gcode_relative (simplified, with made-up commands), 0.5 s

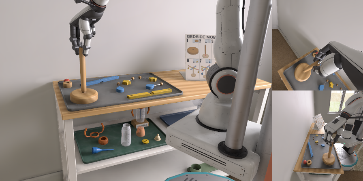R 604 273 231, -1 2 -100, 100 0 -1, 14, tips 21 47 176, 34 83 178, 9 82 177, -14 60 79, -31 60 72. Camera -208 819 431, 62 -69 -36, -73 -68 4

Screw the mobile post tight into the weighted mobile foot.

G91 G1 X0.3 Y-0.1 Z-0.2 A-0.3 B-0.4 C-44.6 S0.0
M100 (thumb) -1.3 -7.9 2.5
M100 (index) 0.5 3.4 1.4
M100 (middle) 0.5 2.9 1.3
